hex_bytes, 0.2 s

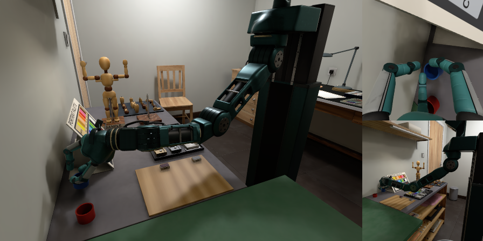R -309 341 471, -73 68 1, 68 73 -1, 26, tips 0 -14 148, 22 12 152, -22 13 152. Base. Camera 1215, 0 37 93, 100 1 0

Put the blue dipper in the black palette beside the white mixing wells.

9BB8C06C07FF8B68AFE738007E480282681980D7D980D80D800800800
